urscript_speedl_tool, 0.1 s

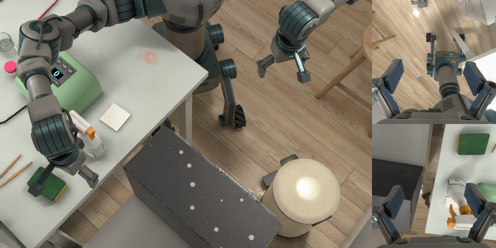R -271 1037 311, -2 100 -5, -87 0 50, 96. L 242 1052 599, 0 100 0, -96 0 -26, 96. Base. Camera 2012, -1 92 39, 100 1 0

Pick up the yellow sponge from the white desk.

speedl(in_tool([0.134, 0.064, 0.066, -0.07, 0.08, 0.73]), a=5) # right
rq_move(0) # right
speedl(in_tool([0.000, 0.000, 0.000, 0.00, 0.00, 0.00]), a=5) # left
rq_move(0) # left
set_base([0.000, 0.000, 0.00])
